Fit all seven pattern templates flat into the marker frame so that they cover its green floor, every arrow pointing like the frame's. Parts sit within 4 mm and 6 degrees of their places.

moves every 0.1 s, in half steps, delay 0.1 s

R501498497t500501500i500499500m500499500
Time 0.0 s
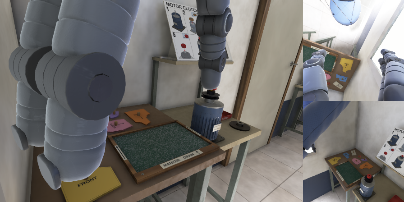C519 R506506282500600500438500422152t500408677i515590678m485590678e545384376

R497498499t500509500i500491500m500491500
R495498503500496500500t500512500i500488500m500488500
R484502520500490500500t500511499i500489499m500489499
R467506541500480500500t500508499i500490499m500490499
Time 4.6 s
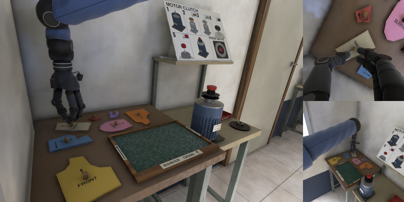C519 R426570396500600500591500458017t500479677i515519678m485519678e529444382

hold
hold
R504496495
R504494495
hold
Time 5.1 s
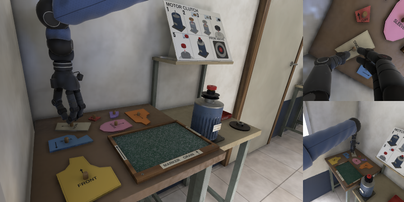C519 R426569395500600500591500458017t500479677i515519678m485519678e529444382

hold
hold
R501506497
R501514497
R502520496
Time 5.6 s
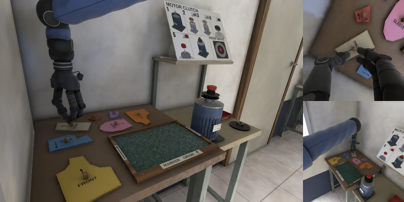C519 R426570395500600500591500458017t500479677i515519678m485519678e529444382

R502522499t500504500i500496500m500496500
R502518499t500505500i500495500m500495500
R502512496t500505500i500495500m500495500
Rt500505500i500495500m500495500
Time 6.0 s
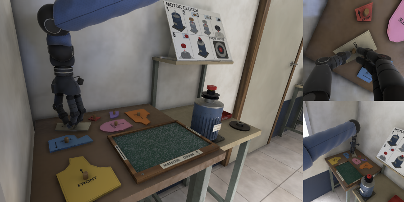C519 R426575396500600500591500458012t500482677i515517678m485517678e529447382

Rt500505500i500495500m500495500
Rt500500499i500499500m500495500
Rt500499499i500500499m500495500
Rt500503499i500497499m500499500
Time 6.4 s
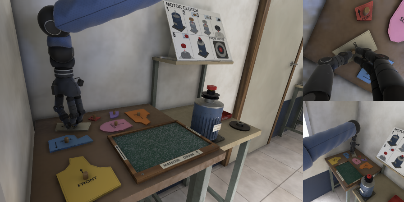C519 R426575395500600500591500458005t500485677i515514679m485511678e529448382

Rt500507498i500495498m500498498
Rt500508498i500494498
hold
Ri500493498
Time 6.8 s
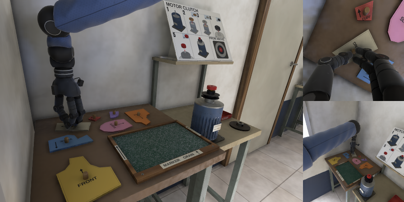C519 R426575395500600500591500458002t500487676i515514678m485508677e529448382

R501492497
R501486497
R501474497
R502464499
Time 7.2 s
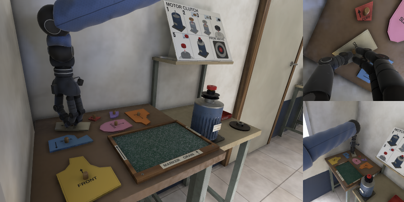C519 R426574395500600500591500458001t500488676i515515679m485507676e529447382

R502460499
R502466496
R502478496
hold
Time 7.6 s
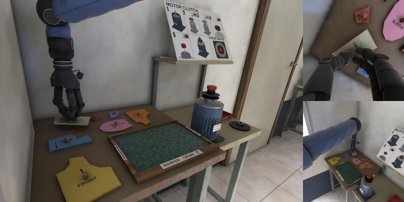C519 R426567395500600500591500458001t500488676i515515679m485508676e530442383

hold
hold
R506490498
R517484496500504500500
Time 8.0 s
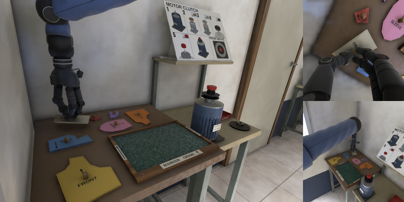C519 R426567395500600500591500458001t500488676i515515679m485508676e530442383

R540482495500512500500
R567486492499520498500
R597488494497528499500
R614494492496534498500
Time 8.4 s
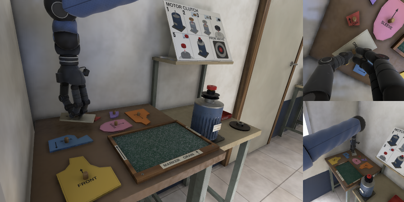C519 R434564395500600500587500451001t500488676i515515679m485508676e537438392

R623498491496538498500e590496582
R624498488498538497500
R624498488498538497500t500504499i500491497
R625498490497538495500
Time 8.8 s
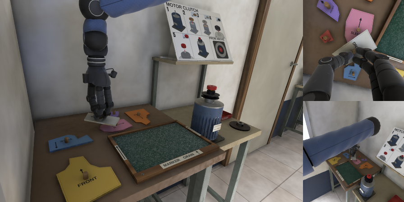C519 R459563393500600499572499430001t500488676i515515679m485508676e558435410

R625498490497538495500
R623498491497538495500e594508553
R623500491497538495500e597506549
R625498490497538495500
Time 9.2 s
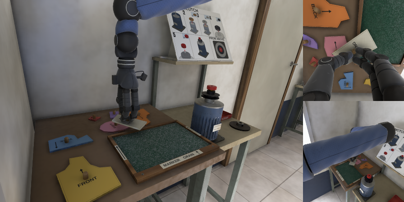C519 R485563392501600498550498413001t500487677i515514679m485508676e580437424

R624498488497538495500
R625498490497538495500
R623500491498538494500e599510531
R622500489498538494500e601508527
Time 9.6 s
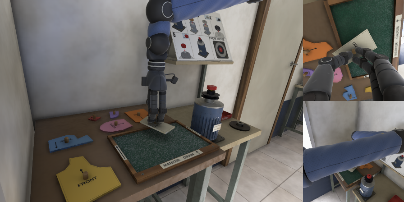C519 R511563390501600496524495403001t500487677i515514679m485508676e602439433

R612502489498534494500e592512521
R600508492498530494500e586514518
R577516493499524496500
R553522494498516497500
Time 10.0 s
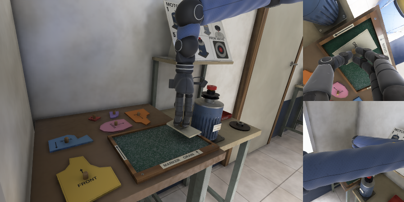C519 R535564388503600495498495400001t500487677i515514679m485508676e622440437

R530526495498508497500
R513522498501504497500
R503514498
R501506497
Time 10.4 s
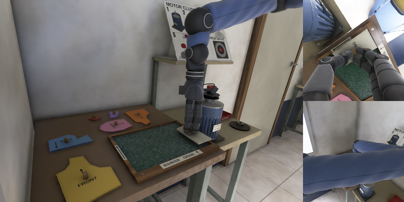C519 R542570388504600494490494401001t500487677i515514679m485508676e627444438

R501502497
hold
hold
hold
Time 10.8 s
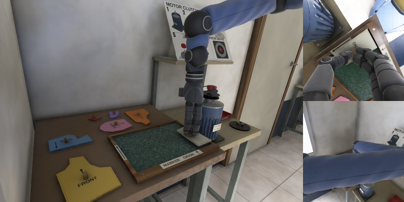C519 R543571388504600494490494401001t500487677i515514679m485508676e627445438

hold
hold
R499498496
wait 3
R499496491502502503500
R498498487503502505500
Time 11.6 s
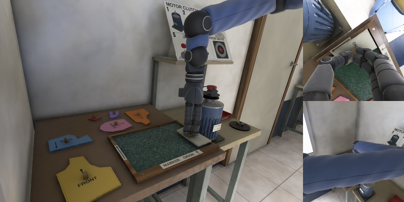C519 R542571388504600494490494401001t500487677i515514679m485508676e627445438

R500502488
R500504493
R499504496501500502500
R501502497
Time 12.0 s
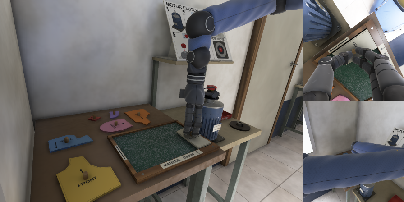C519 R542572386502600495489495401001t500487677i515514679m485508676e627446438

R505500497
R507498496
hold
hold
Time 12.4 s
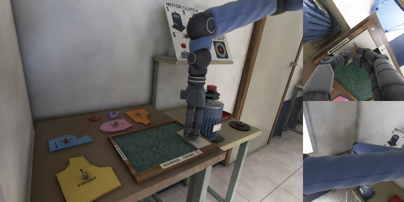C519 R543573386501600496489496401001t500487677i515514679m485508676e628446438

R501496497
hold
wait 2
R501498497t500502499i500496498
R501500497t500501500i500499500
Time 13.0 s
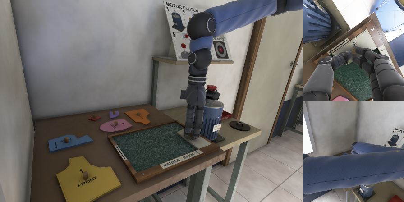C519 R543573386501600496489496401001t500487677i515514679m485508676e628446438

Rt500498500i500502500m500502500
Rt500497500i500503500m500503500
Rt500496499i500504499m500505500
Rt500495500i500504500m500506501
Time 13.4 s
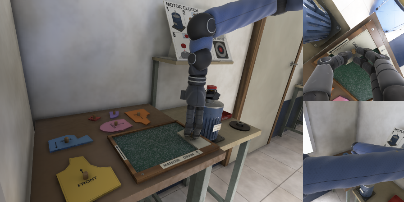C519 R543573386501600495489496401006t500484677i515516679m485509676e628446438

Ri500502500m500506502
Rt500498500
R501496497t500498500i500501500m500505501
R501488497i500501499m500504500
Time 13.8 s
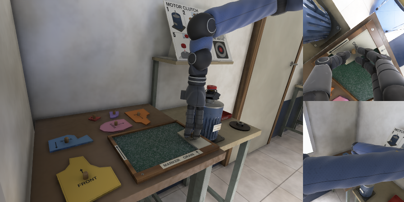C519 R543573386501600495489496401014t500480677i515519679m485516678e628446439

R499478496
R493466497m500502500e499478498
R485460495502496499500
R458462491502486499500
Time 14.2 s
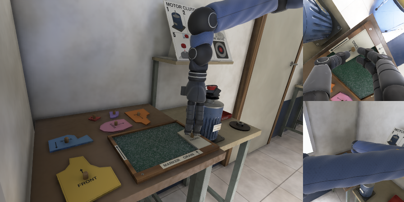C519 R542568386501600496490496401018t500479677i515520678m485519678e628444438

R430470484500476500500
R401484481501468502500
R382494477501462502500e388492475
R374498475501458502500e382492470
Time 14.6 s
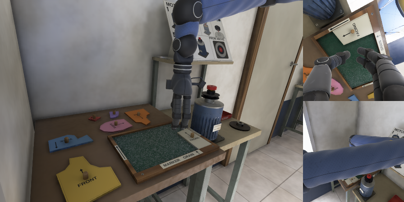C519 R526564383501600496509496400018t500479677i515520678m485519678e614440436

R371496475501458502500e383494464
R372496476502458503500e386496458
R372498476502456503500e391500454
R372496476502456503500e391496447
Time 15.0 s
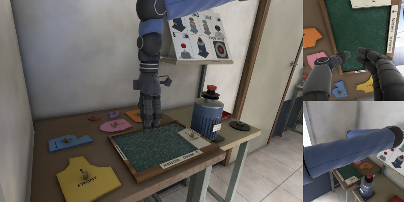C519 R499564378502600497539497408018t500479677i515520678m485519678e588438428

R371496475502458503500e392496442
R371498475502458503500e396496437
R372498476502456503500e396498429
R372496476502456503500e401502426
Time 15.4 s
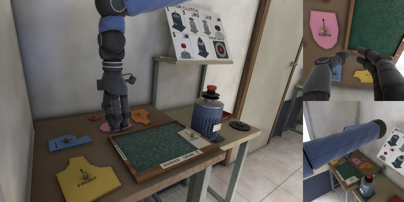C519 R471564374502600498566497425018t500479677i515520678m485519678e565437415

R375496477502458503500e405502421
R385500478502462503500e410504418
R397504482503466505500
R421510485503474505500
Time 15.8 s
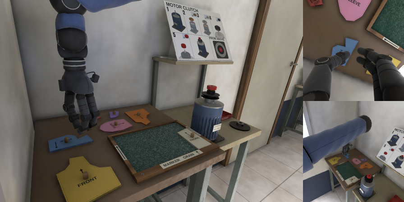C519 R445564369502600499585498448018t500479677i515520678m485519678e543436398

R446516490502482503500
R471518495501490502500
R488516496501496502500
R498510497
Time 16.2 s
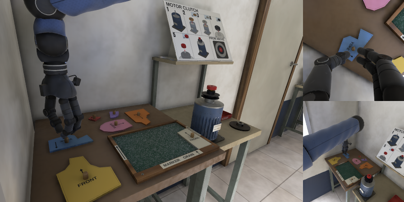C519 R435568368501600499591499459018t500479677i515520678m485519678e533439387

R502506499
hold
hold
hold
hold
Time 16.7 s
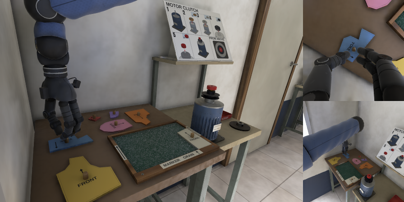C519 R434569368500600500591500458018t500479677i515520678m485519678e533440387

hold
hold
R502498499
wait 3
R499504496
R501512494
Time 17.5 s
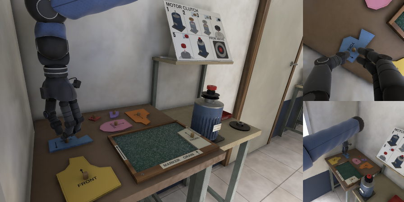C519 R435569368500600500591500458018t500479677i515520678m485519678e533440387

R502522496
R501526497t500505499i500496500m500496500
R501522497t500506499m500495500
R501510497t500506500i500496500
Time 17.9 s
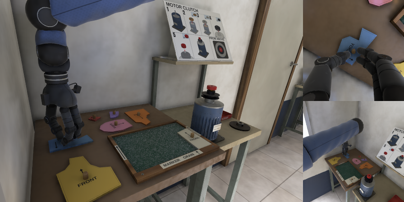C519 R435575368500600500591499458014t500481677i515518678m485518678e533443387

Rt500504500i500495500m500495500
R501498497t500504500m500495500
Rt500501500i500500501m500495500
Ri500501500m500495500
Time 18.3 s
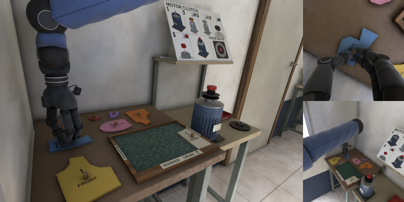C519 R435575368500600500591500458005t500486677i515515678m485512678e533444387

Rt500501500i500498499m500498500
Rt500504498i500496498m500499499
Rt500506498i500494498m500498499
Rm500498499
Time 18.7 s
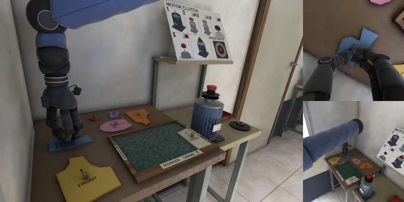C519 R435575368500600500591500458003t500487676i515515678m485509678e532444387

hold
R502492499i500494498
R502486499i500493498
R501474497
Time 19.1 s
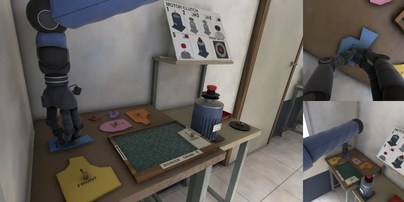C519 R435575368500600500591500458001t500488676i515515678m485507677e533444387

R499464496
R499460498
R501466497
R501480497
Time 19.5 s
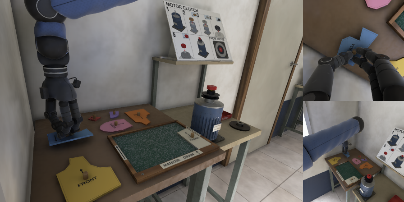C519 R434568368500600500591500458001t500488676i515515678m485507677e534440388

hold
R501496497
hold
hold
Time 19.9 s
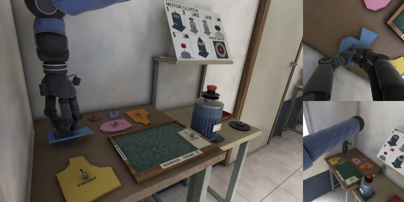C519 R434567368500600500591500458001t500488676i515515678m485507677e534439388

hold
R503492498500502500500
R510486501500508500500
R527482509500524500500
R544484516500542500500e531502537
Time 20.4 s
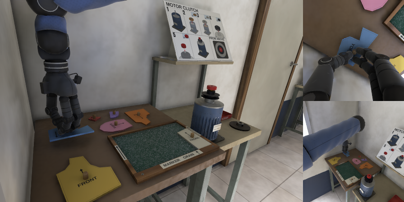C519 R436565368500600500589500454001t500488676i515515678m485507677e535438389

R564490525500560500500e551506555
R575494527500572500500
R582498530500578500500
R580496531500580500500e563508556
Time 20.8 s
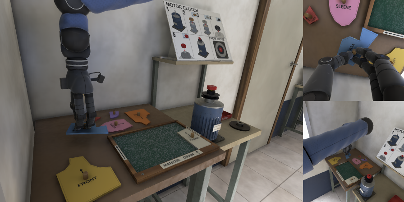C519 R450564374499600500560501420001t500488676i515515678m485507677e546439401

R580498531499580498500e561492549
R579498529499580498500e562502548
R581496528499580498500e569516550
R582498530500578500500e567498544
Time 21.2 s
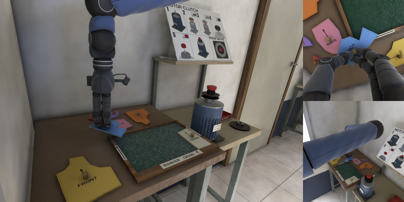C519 R467563381499600500505500400001t500488676i515515678m485507677e561439413

R580498531500578500500e567490540
R580496531500580500500e569502539
R582498530499580498500
R582498530499580498500e580520541
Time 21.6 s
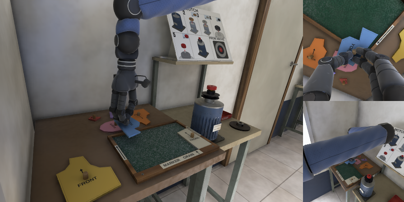C519 R484563388499600501449500414001t500488676i515515678m485507677e577438423

R580498531500580500500e570492530
R580496531500580500500e574484528
R582496530498580501500e578502528
R582498530497580499500
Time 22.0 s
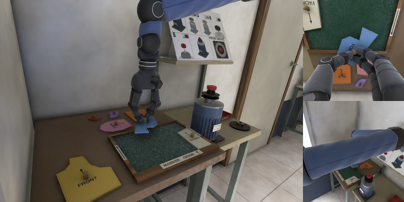C519 R501564395499600501410499457001t500488676i515515678m485507677e593438430

R580496531499578498500
R579500529500578500500
R575502527500572500500e583516520
R566506524500564500500e569512514
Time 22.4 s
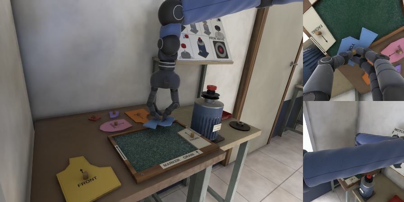C519 R518564402498600501401498513001t500488676i515515678m485507677e612441436

R547512517500548500500
R534522511499534498500
R520524506499520498500
R510520501500508500500
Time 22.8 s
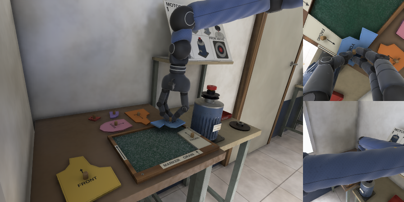C519 R528568405499600500410499544001t500488676i515515678m485507677e623444438

R503512498
R501506497
hold
R501500497
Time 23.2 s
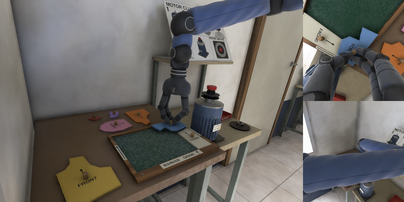C519 R528571406499600500411499546001t500488676i515515678m485507677e624447438

hold
hold
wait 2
R501496497500502500500
R498496497
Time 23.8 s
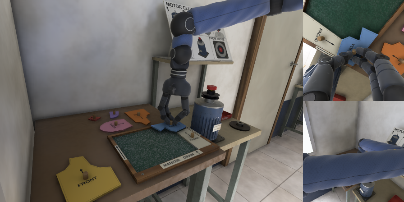C519 R528571406499600501411499546001t500488676i515515678m485507677e624447438

hold
hold
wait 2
R499498496
R499502496501500502500
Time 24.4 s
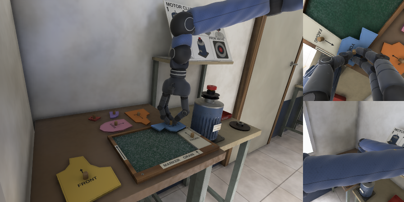C519 R528571406499600500412499547001t500488676i515515678m485507677e624447438

R501502497
R501504497
R501504497
R501502497
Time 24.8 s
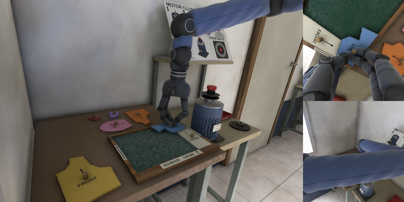C519 R528572405498600501412498547001t500488676i515515678m485507677e624448438

R500500500
R503498501
R505498504
hold
